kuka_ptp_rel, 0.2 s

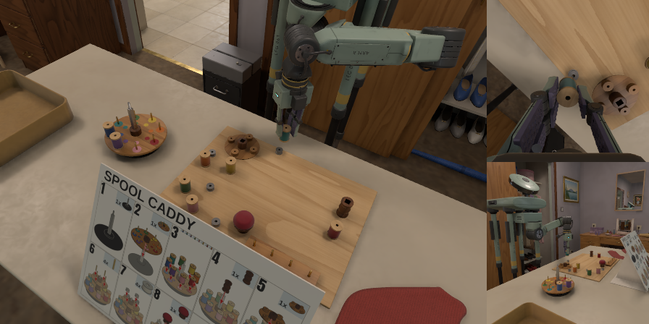R joints -91 102 71 141 68 92 77, 498 88 97, 0 1 -100, 78 -63 -1, 26. Torso joints 592. Base. Camera 1168 325 709, -60 -32 -73, -52 85 5

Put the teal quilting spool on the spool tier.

PTP_REL {A1 7.45, A2 3.29, A3 -0.68, A4 0.53, A5 -2.45, A6 -2.48, A7 -8.39}
GRIP(18.5)
SET_torso({t1 -1.0})
